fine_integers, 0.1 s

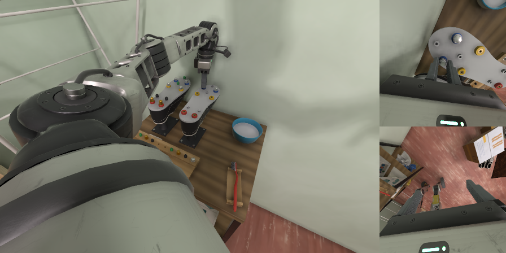R 379 -270 263, 0 0 -100, 0 -100 0, 110. L 482 582 178, 0 0 -100, -69 -72 0, 20. Base. Head 58 44. Camera 84 69 530, 38 61 -69, 85 -53 0
37895,-27025,26259,-31413,-1,-1,11000,48239,58190,17764,-29138,11661,-8,2039,0,0,0,10096,7684

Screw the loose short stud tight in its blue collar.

37894,-27024,26259,-31413,-1,-1,11000,48255,58177,17778,-29142,11644,-9,39,-23,7,-1,10103,7681
